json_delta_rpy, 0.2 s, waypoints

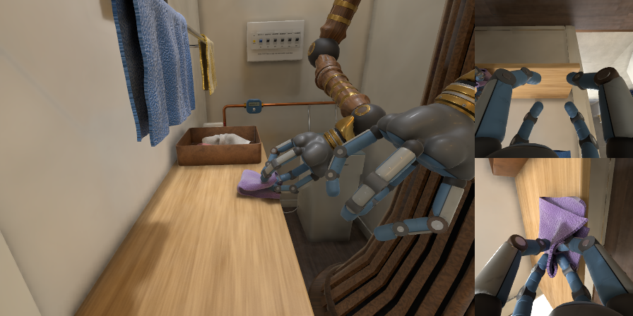R 463 33 903, 82 -9 -57, -32 75 -58, 22, tips 0 -21 178, 20 0 178, 0 20 178, -22 1 179. L 354 306 984, 58 0 -81, -58 71 -41, 70, tips 0 45 179, 45 0 179, 0 -45 179, -45 0 179. Base. Camera 534 632 1202, 3 -93 -36, -100 -2 -3

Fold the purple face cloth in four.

{"right": {"position": {"x": 2.0, "y": -2.0, "z": 2.0}, "grip": 0.16, "thumb": {"thumb_x": 0.0, "thumb_y": -5.1, "thumb_z": -0.1}, "index": {"index_x": 5.1, "index_y": -0.2, "index_z": 0.0}, "middle": {"middle_x": 0.0, "middle_y": 6.3, "middle_z": -0.1}, "ring": {"ring_x": -5.2, "ring_y": 0.0, "ring_z": 0.0}}, "left": {"position": {"x": 0.1, "y": -0.4, "z": 0.1}, "thumb": {"thumb_x": 0.0, "thumb_y": -0.8, "thumb_z": 0.0}, "index": {"index_x": -0.5, "index_y": 0.0, "index_z": -0.1}, "middle": {"middle_x": 0.0, "middle_y": 0.4, "middle_z": -0.1}, "ring": {"ring_x": 0.4, "ring_y": 0.0, "ring_z": -0.1}}, "base": {"forward": 0.0, "left": 0.2, "turn_left": 0.0}}
